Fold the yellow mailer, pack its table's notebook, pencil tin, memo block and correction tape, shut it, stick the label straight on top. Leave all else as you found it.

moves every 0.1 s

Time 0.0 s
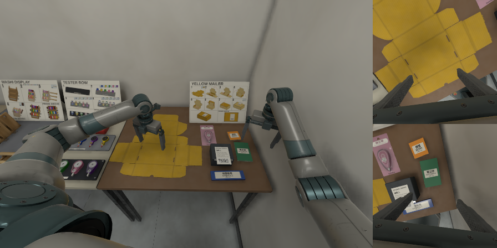C544 R587647371500600500592500460128e594609291 L452660376500600500592500460128e382598328 E524544

R500499498 L500499499
B501503503
B504511510
L500499499 B508523519
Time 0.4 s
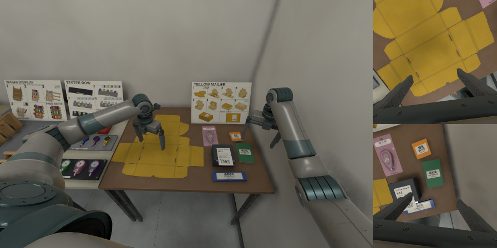C543 R586647371500600500592500460128e592609292 L451660377500600500592500460128e380598329 E524544

R497499501 B512534529
B515544538
B518552545
B519559550
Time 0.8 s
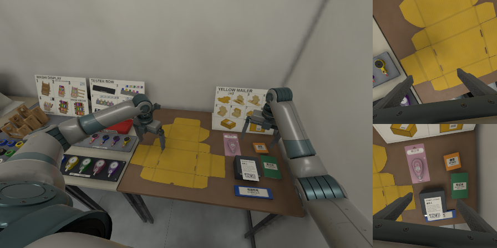C544 R586647371500600500592500460128e597609287 L452660376500600500592500460128e386598328 E524544

B520562553
B520563554
B520561553
B519558550
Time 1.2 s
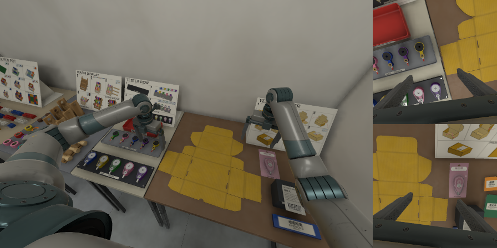C544 R587647370501600500592499460128e598609286 L452660376500600500592500460128e386597327 E524544

B517552546
B514544539
B511534530
B508523520
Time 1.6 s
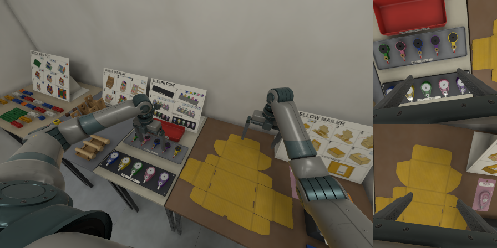C544 R588647370501600499592499460128e597609288 L453660375501600500592499460128e385597327 E524544

B505511511
hold
hold
hold
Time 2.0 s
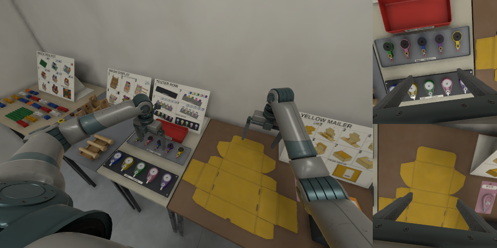C544 R587647370500600500592500460128e594609290 L453660376500600500592500460128e382598328 E524544

hold
hold
hold
hold
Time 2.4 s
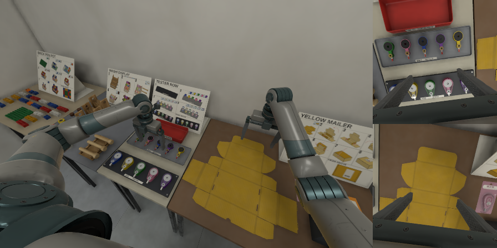C544 R587647371501600500592499460128e594609291 L452660376500600500592500460128e382598328 E524544

hold
hold
hold
hold
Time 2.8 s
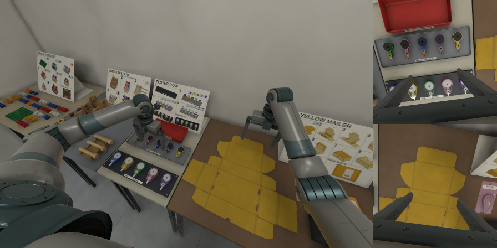C544 R587647371500600500592500460128e594609291 L452660376500600500592500460128e382598328 E524544

hold
hold
E496502
E476510
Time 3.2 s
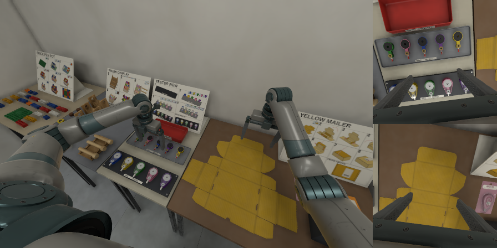C544 R586647371500600500592499461128e594609291 L452660376500600500592500461128e382598328 E524544

E445522
E413535
E392544
E389545
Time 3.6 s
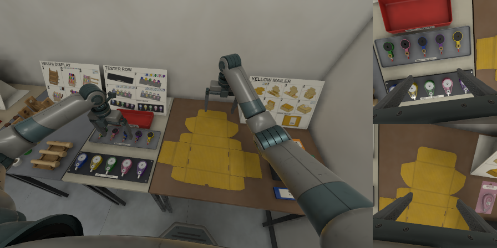C552 R532644394500600500600500495128e566606322 L404657353500600500600500495128e354595283 E503552

E407537
E440524
hold
hold
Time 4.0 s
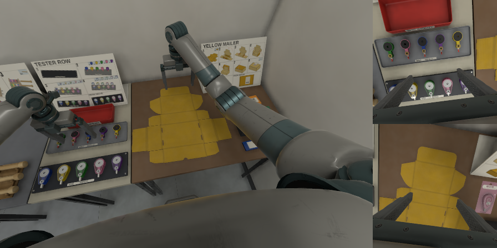C558 R488642399500600500598500521128e540604338 L375655325500600500598500521128e346593245 E488558

hold
hold
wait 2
R497510512505498505460 L514496518504504500460
R493520525510495509460 L527494537507508501460
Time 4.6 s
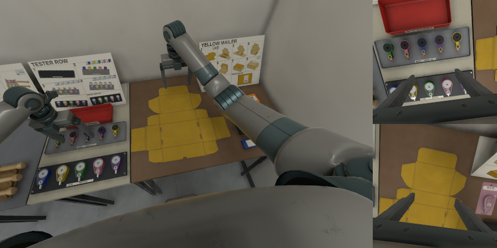C558 R486643400498600502597501522100e540604338 L376655327500600502598499520101e346593245 E488558

R490529537514493513460 L538495554510511501460
R490531542515491514460 L543497561510511501472
R493524541516489514463 L544498563511511501500
R497514535515487512500 L544499562511510501500
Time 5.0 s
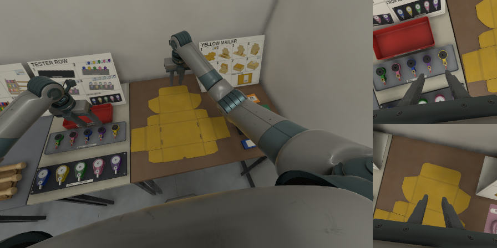C558 R483652412484597516594511533040e543608336 L388654345500599512600499508060e353598258 E488558

R502499524513484510500 L544497561511509502500
R505485514511481508500 L545494560511507502500
R508479506510480508500 L545492560511505502500
R507479503509480508500 L546490561511504502500
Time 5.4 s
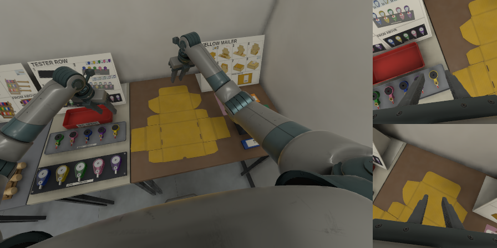C558 R484649417471593522584514552040e550610336 L401653364500597523600500500060e363602272 E488558

R506486502510481509500 L547491560510502502500
R503493504511482510500 L547493560508500502500
R502504503512482510500 L548499559506498500500
R502514501512483510500 L548507556505496499500
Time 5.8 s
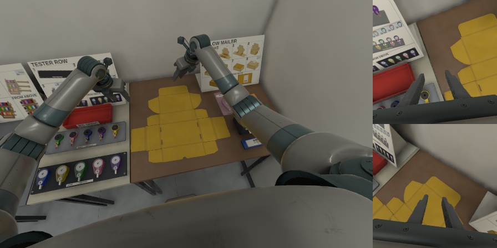C558 R484647418459588525573515567040e558613334 L413652381498596529600502500060e376604287 E488558

R503527497512483510500 L548519552503493498500
R504539492513482509500 L548529547501492497500
R504549487513483508500 L546539541499491496500
R504555482514483507500 L545547535497491496500
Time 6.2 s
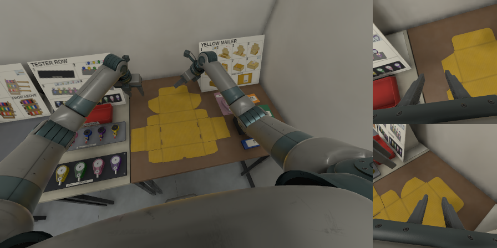C558 R485660416444579527555511583040e564621327 L430661398499595530600498508060e393605299 E488558

R502558479514485506500 L543553529496491496500
R501557477515487506500 L540553523496492497500
R500542482 L529540514498494498500
L517523506
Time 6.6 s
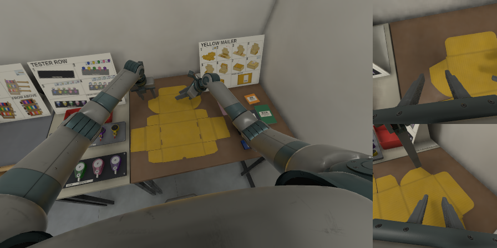C558 R485677410436571529543502590040e569630316 L441676406500597525599495516060e411606307 E488558

R499507495503498501500
L501503498
hold
hold
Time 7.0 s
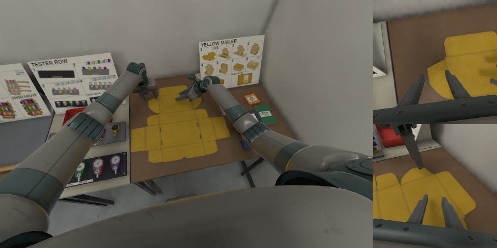C558 R485678410436571529542500591040e570631315 L442678406500597526598495517060e414607308 E488558

hold
hold
R500498498
L499498498
R500498498
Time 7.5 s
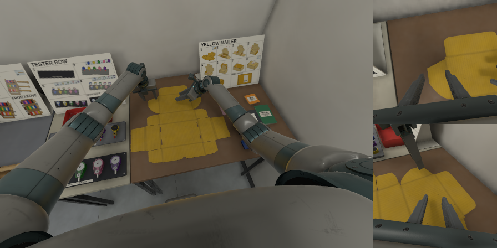C558 R485678410436571529542500591040e570631315 L442678406500597526598495517060e414607308 E488558

R500498498 L500498498
hold
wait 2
R499511499
R499523499
